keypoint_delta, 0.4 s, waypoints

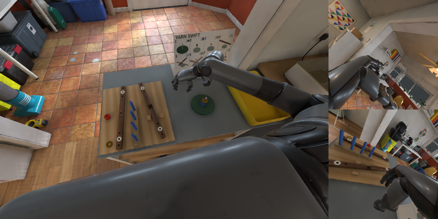R 98 529 421, 0 100 0, -96 0 28, 50, tips 17 11 124, 26 76 125, 6 78 124, -15 78 121. L -537 5 204, -10 -1 99, 97 24 10, 96, tips 17 13 122, 29 -106 123, 6 -107 125, -18 -107 121. Base. Head -13 62. Camera 697, 0 88 48, 100 0 0

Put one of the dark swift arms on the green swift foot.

R403519503495501520506501480t500509499i500498499m500498499r500500500 L500500500499500501499500501 B500500500
